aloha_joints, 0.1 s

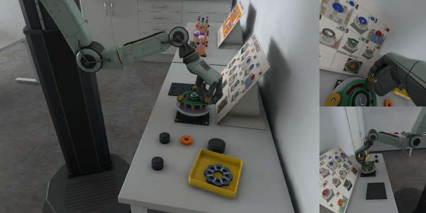R joints -73 14 95 -19 -77 30, 296 551 107, 0 1 -100, 74 67 0, 15, tips 17 39 148, 32 72 149, 8 75 150, -13 50 70. Torso joints 730. Base. Camera 1046 167 603, -81 20 -54, 25 97 -2
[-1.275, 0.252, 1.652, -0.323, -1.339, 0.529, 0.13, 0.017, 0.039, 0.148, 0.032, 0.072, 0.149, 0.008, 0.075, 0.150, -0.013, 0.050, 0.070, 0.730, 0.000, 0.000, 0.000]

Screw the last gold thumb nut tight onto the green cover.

[-1.336, 0.302, 1.585, -0.488, -1.459, 0.834, 0.00, 0.024, 0.068, 0.137, 0.029, 0.059, 0.144, 0.007, 0.060, 0.143, -0.013, 0.050, 0.068, 0.730, 0.000, 0.000, 0.000]
